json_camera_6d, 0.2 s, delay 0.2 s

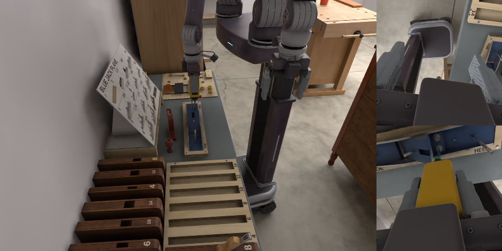R 25 -170 1055, 5 78 62, -4 -62 78, 46. L 284 -95 736, 4 78 63, -100 1 5, 94. Base. Camera 716, -5 -78 -62
{"right": {"position": [0.025, -0.170, 1.055], "rotation": [-0.998, 0.066, 0.002, -0.040, -0.622, 0.782], "gripper": 0.046}, "left": {"position": [0.284, -0.095, 0.736], "rotation": [-0.036, 0.628, -0.777, -0.998, 0.010, 0.054], "gripper": 0.094}, "base": [0.000, 0.000, 0.000]}

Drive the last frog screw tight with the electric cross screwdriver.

{"right": {"position": [0.028, -0.171, 1.055], "rotation": [-0.998, 0.068, 0.006, -0.038, -0.623, 0.782], "gripper": 0.036}, "left": {"position": [0.284, -0.095, 0.736], "rotation": [-0.036, 0.628, -0.778, -0.999, 0.009, 0.054], "gripper": 0.094}, "base": [0.000, 0.000, 0.000]}
